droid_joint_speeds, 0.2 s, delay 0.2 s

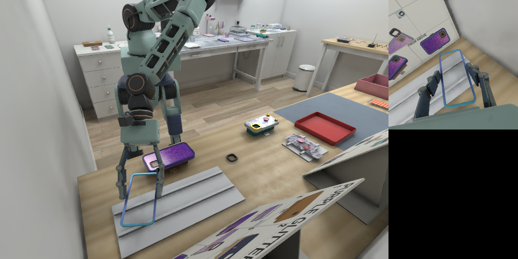R joints -33 72 -51 105 146 35 78, 692 -93 77, 70 -16 -70, -22 -98 0, 78. Torso joints 431. Camera 1052 -67 498, -79 25 -57, 30 95 1

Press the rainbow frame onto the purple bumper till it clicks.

[-0.44, -0.05, -0.03, 0.05, 0.03, -0.77, 0.71, 0.50, 0.002]
